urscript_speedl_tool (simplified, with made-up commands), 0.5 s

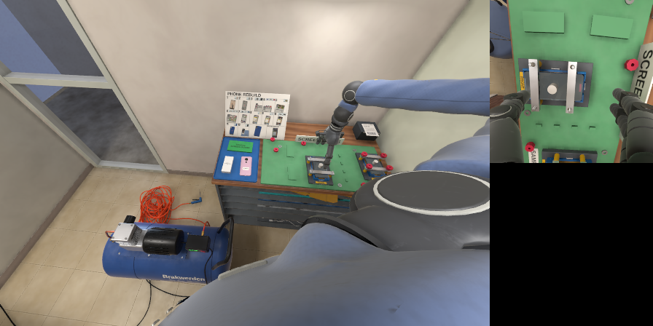R 429 759 658, 0 100 0, 10 0 99, 149, tips 0 -87 177, 15 85 179, -15 84 179. Base. Head -28 52. Camera 879, 0 79 61, 100 0 0

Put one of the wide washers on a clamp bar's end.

speedl(in_tool([-0.039, -0.053, -0.007, 0.00, 0.00, 0.03]), a=5)
rq_move(68)
set_thumb([0.000, 0.019, 0.000])
set_index([0.000, -0.032, 0.000])
set_middle([0.000, -0.033, 0.000])
set_base([0.000, 0.000, 0.000])
set_head([0.00, 0.00])
